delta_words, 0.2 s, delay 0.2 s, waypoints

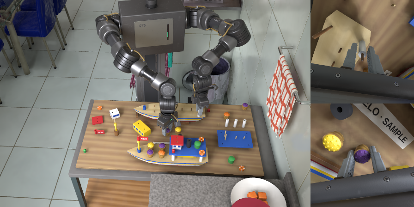R 48 1293 1116, 0 100 0, -68 0 -74, 32. L 218 1232 1201, 1 100 0, 25 -1 -97, 23. Base. Camera 1328, -1 70 72, 100 1 0

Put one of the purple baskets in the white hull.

R left 1 up 33 away 10 ccw 6 close 32 L right 4 up 37 near 1 tipaway 0 B500500500
